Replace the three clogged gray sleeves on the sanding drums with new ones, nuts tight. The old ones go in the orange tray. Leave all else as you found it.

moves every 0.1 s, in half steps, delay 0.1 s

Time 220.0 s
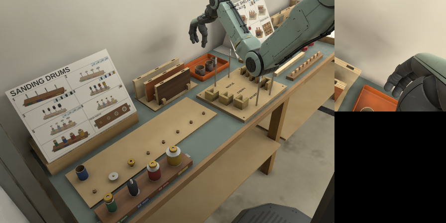C539 R526651569499600502449498586046t519523649i531589650m508589650r487548579e574630470

R423502406498482499500
R423502406497482501500
R423502406497482501500
R424500409498482499500
R427502407498482499500
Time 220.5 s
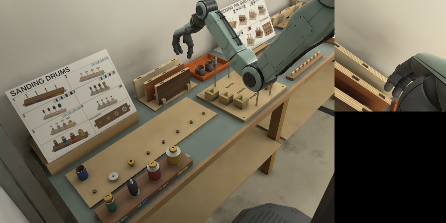C539 R504651541499600502434498575046t519523649i531589650m508589650r487548579e569636457

R425502407497482501500
R425502407497480501500
R426500409500480500500
R426500409500482500500
R427500407497482501500
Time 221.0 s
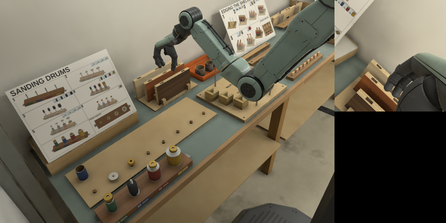C539 R483651515499600502422498562046t519523649i531589650m508589650r487548579e563638447

R427500407497482501500
R426500409498482499500
R426500409500482500500
R426500409499482502500
R427500407497482501500
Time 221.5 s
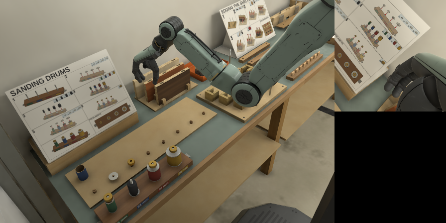C539 R462651489499600502412499548046t519523649i531589650m508589650r487548579e555637440

R427500407499482502500
R426498409499482502500
R426498409499482502500
R426500409499482502500
R427500407499484502500
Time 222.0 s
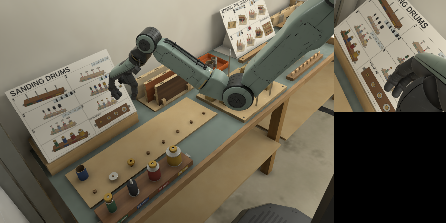C539 R442651464499600501405499532046t519523649i531589650m508589650r487548579e545633433

R427498407499484502500
R426500409499482502500
R426500409497482501500
R426498409499482502500
R426498409499482502500
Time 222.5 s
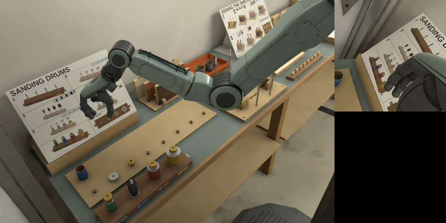C539 R422651438499600501401499516046t519523649i531589650m508589650r487548579e532625425

R426500409499482502500
R426498409499482502500
R435498416499484504500
R460498449499490504500
hold
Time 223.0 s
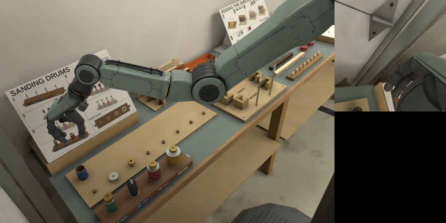C539 R402651413499600500400499499046t519523649i531589650m508589650r487548579e517611416

hold
hold
R499500502
hold
R500506500
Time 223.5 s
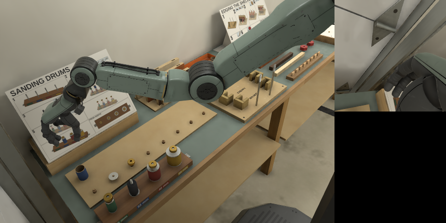C539 R400651411498600500400498498046t519523649i531589650m508589650r487548579e516610415

R500518500e500518500
R501532503e500534500
R502540501e500542500
R500538500e500540500
R498528499e498530499
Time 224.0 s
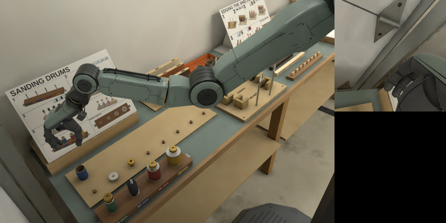C539 R400658411498600500400498498046t519523649i531589650m508589650r487548579e516616415

R500510500
hold
hold
hold
hold
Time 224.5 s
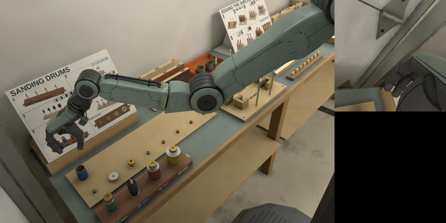C539 R400661411498600500400498498046t519523649i531589650m508589650r487548579e516620415

R500522500
R500546500
R500566500
R499572502
R501568503
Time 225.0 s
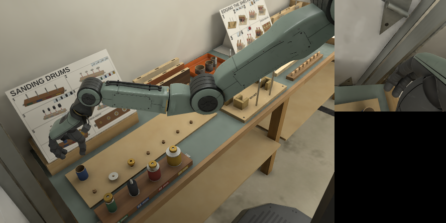C539 R400670411499600500400499498046t519523649i531589650m508589650r487548579e517620415

R502552501
R500528500
R500508500
hold
hold
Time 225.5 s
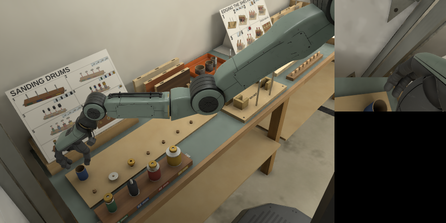C539 R400682411498600500400498498046t519523649i531589650m508589650r487548579e517621415

R500514500t500502500i500498500m500499500
R500530500t500504500m500498500
R500538500t500502500m500499500
R500538500
R500538500t500499500
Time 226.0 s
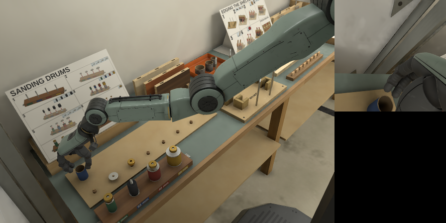C539 R400687411498600500400498498042t520526649i531587650m508587650r487548579e517620415

R502534501
R503520499
R500506500
R500500500
hold
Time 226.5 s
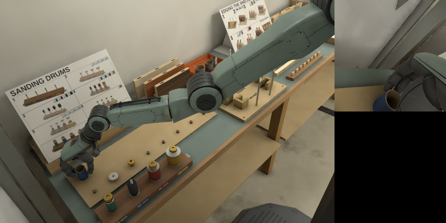C539 R400694411498600500400498498043t519525649i531587650m508587650r487548579e515619415

Rt500502500i500498500m500498500
Rt500506500i500495500m500495500
Ri500495500m500495500
R500500500t500505500i500495500m500495500
Rt500505500i500495500m500495500
R500500500500498500500t500500499i499500500m500498500
Rt500504499i499499499m500499499
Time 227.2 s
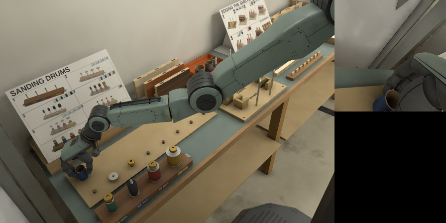C539 R400694411498600500400498498031t520531649i531581650m508581650r487548579e515619415

Rt501509498i499497499m500497498r500500497
Rt501512498i500495499m500496498r500500496
Rt501510498
R500496500i499495499m500495499r500500497
R500478500r500500497
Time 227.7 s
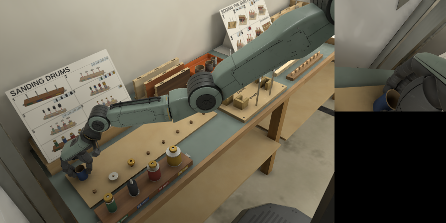C539 R400694411498600500400498497029t520532649i531581650m508581650r487548576e515619415

R500460500500502500500r500500497
R500448500r500501497
R502446501
R500448500t500510498i500495499r500501497
R500456500
